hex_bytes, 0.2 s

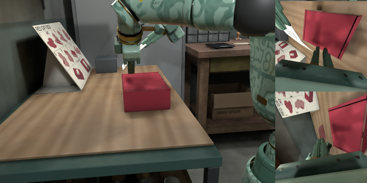R 24 98 804, -82 57 -6, 57 82 5, 0. L -28 164 729, -4 82 57, 7 57 -82, 12. Base. Camera 1163, -1 32 95, 100 4 0

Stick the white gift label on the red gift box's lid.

80383881C800800800FFF7FB80C804800800800E40800800800
